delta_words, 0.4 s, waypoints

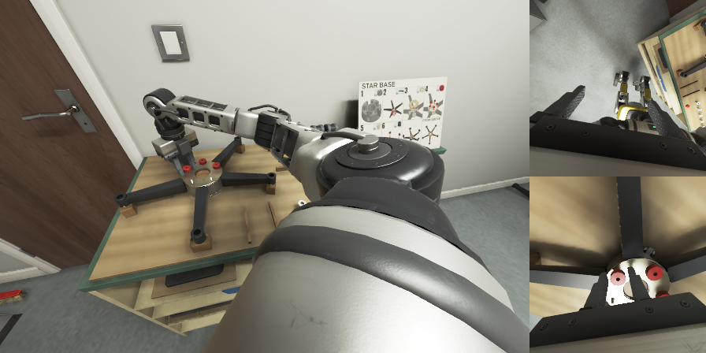R -257 368 451, 0 100 0, 60 0 80, 35. L -338 -34 -160, 0 100 0, 50 0 87, 110. Base. Head -60 42. Camera 451, 0 67 74, 100 0 0

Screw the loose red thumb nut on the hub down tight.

R right 0 ccw 55 L right 0 B500500500 E500500
